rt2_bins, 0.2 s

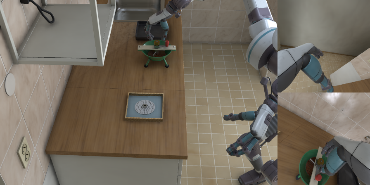R 540 -577 156, 0 2 -100, 81 -58 -1, 43, tips 22 26 153, 34 89 154, 9 89 154. L 621 199 219, 67 -45 -59, -45 -88 16, 119, tips 21 14 152, 30 -130 154, 6 -130 154. Base. Camera 1248 832 1216, -28 -67 -68, -91 41 -3

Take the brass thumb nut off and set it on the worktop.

0 128 128 128 128 128 61 165 128 128 128 128 128 128 128 128 128 128 128 128 128 128 128 0 128 128 128 128 128 128 128 128 128 128 128 128
